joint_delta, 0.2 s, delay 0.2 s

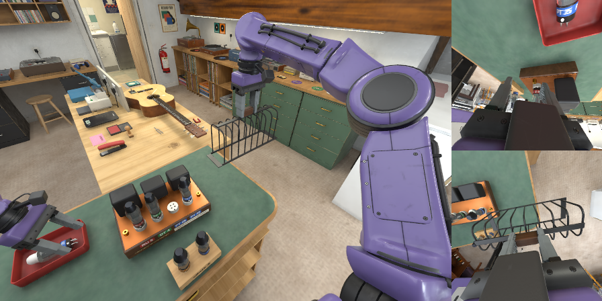R joints 141 28 34 57 -1 -119 40, 585 -333 372, 0 -1 -100, 17 -99 0, 44. L joints 106 56 66 85 -21 -92 119, 526 244 146, -16 -50 -85, 95 -32 0, 59. Torso joints 780. Base. Camera 127 -37 647, 70 -34 -63, -43 -90 0

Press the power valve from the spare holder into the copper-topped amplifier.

R501500500499501498501490 L551385520615448478543500 B500500500
